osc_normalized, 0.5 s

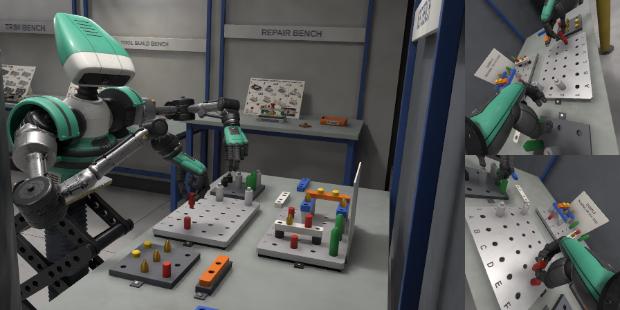R 495 -123 88, -1 0 -100, 87 50 -1, 11, tips 15 34 124, 24 61 125, 6 60 124, -10 43 56, -22 42 51. L 507 194 100, 1 0 -100, -55 84 -1, 39, tips 15 -20 124, 24 -74 125, 6 -74 126, -10 -40 65, -21 -39 59. Base. Camera 953 -1227 504, -29 93 -24, 95 30 4

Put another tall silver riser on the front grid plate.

[-0.179, 0.675, 0.006, 0.000, 0.000, 0.000, 1.00, 0.004, -0.017, 0.008, -0.003, 0.004, 0.002, 0.001, 0.007, 0.004, 0.000, 0.000, 0.000, 0.000, 0.000, 0.000, 0.025, 0.443, -0.243, 0.007, -0.005, -0.072, 0.19, 0.000, 0.000, 0.000, 0.000, 0.000, 0.000, 0.000, 0.000, 0.000, 0.000, 0.000, 0.000, 0.000, 0.000, 0.000, 0.000, 0.000, 0.000]
